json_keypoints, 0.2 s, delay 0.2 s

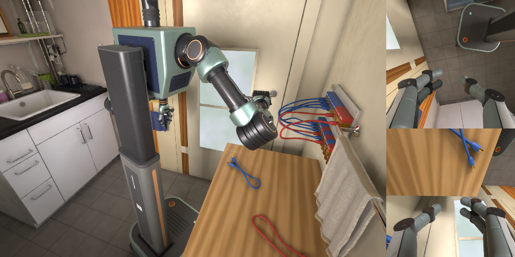R 392 -333 974, 31 15 -94, -43 90 1, 35, tips 0 -27 145, 12 26 147, -12 25 147. L 279 257 865, 0 0 -100, -99 -10 0, 29, tips 0 24 146, 12 -23 147, -12 -23 146. Base. Camera -488 -683 1523, 64 57 -51, 66 -75 -2
{"right": {"points": [355.2, -351.5, 1086.5, 404.2, -358.3, 973.7, 380.5, -308.2, 974.0], "thumb": [0.0, -26.7, 145.3], "index": [11.5, 26.3, 147.0], "middle": [-11.5, 25.4, 146.7]}, "left": {"points": [279.4, 257.6, 985.5, 254.6, 255.0, 865.5, 303.6, 260.0, 865.4], "thumb": [0.0, 23.5, 145.6], "index": [11.5, -22.8, 146.7], "middle": [-11.5, -22.9, 146.4]}, "base": [0.0, 0.0, 0.000]}

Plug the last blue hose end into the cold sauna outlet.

{"right": {"points": [354.2, -351.9, 1086.7, 403.4, -358.8, 973.9, 379.6, -308.4, 974.2], "thumb": [0.0, -26.7, 145.4], "index": [11.5, 26.5, 146.8], "middle": [-11.5, 25.1, 146.3]}, "left": {"points": [278.6, 257.3, 986.0, 254.0, 254.6, 866.0, 303.0, 259.6, 866.0], "index": [11.5, -23.2, 146.8], "middle": [-11.5, -22.7, 146.4]}, "base": [4.2, -4.5, 0.054]}
